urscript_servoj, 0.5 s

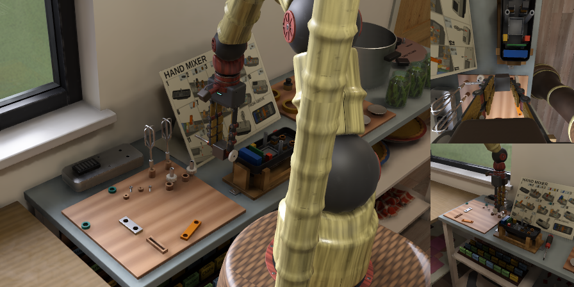R joints 35 34 30 80 0 36 55, 547 -358 166, 1 0 -100, -100 1 -1, 39. Torso joints 377. Base. Camera -300 695 1038, 53 -64 -55, -75 -66 5
servoj([0.6088, 0.5863, 0.5303, 1.3924, 0.0045, 0.6208, 0.9666])
rq_move(179)
set_torso([0.377])
set_base([0.000, 0.000, 0.0000])

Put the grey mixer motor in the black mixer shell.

servoj([0.6625, 0.5953, 0.5089, 1.3666, 0.0060, 0.6638, 1.2749])
rq_move(195)
